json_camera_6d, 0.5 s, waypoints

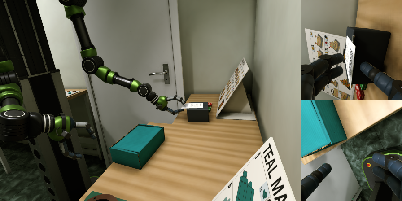R -246 168 676, 52 66 55, -56 74 -37, 66, tips 0 -42 145, 12 41 147, -12 41 146. L 177 30 1025, 96 12 -26, -2 93 36, 26, tips 0 22 145, 12 -21 147, -12 -21 146. Base. Camera 1247, -13 -94 -31
{"right": {"position": [-0.246, 0.168, 0.676], "rotation": [0.647, 0.118, -0.753, -0.561, 0.742, -0.366], "gripper": 0.066, "thumb": [0.000, -0.042, 0.145], "index": [0.012, 0.041, 0.147], "middle": [-0.012, 0.041, 0.146]}, "left": {"position": [0.177, 0.030, 1.025], "rotation": [-0.284, 0.337, -0.898, -0.022, 0.934, 0.357], "gripper": 0.026, "thumb": [0.000, 0.022, 0.145], "index": [0.012, -0.021, 0.147], "middle": [-0.012, -0.021, 0.146]}, "base": [0.000, 0.000, 0.000]}

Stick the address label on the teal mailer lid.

{"right": {"position": [-0.245, 0.168, 0.675], "rotation": [0.653, 0.118, -0.748, -0.560, 0.740, -0.373], "gripper": 0.066, "thumb": [0.000, -0.042, 0.145], "index": [0.012, 0.041, 0.147], "middle": [-0.012, 0.041, 0.146]}, "left": {"position": [0.178, 0.031, 1.025], "rotation": [-0.284, 0.337, -0.898, -0.023, 0.934, 0.358], "gripper": 0.010, "thumb": [0.000, 0.014, 0.145], "index": [0.012, -0.012, 0.146], "middle": [-0.012, -0.013, 0.146]}, "base": [0.000, 0.000, 0.000]}
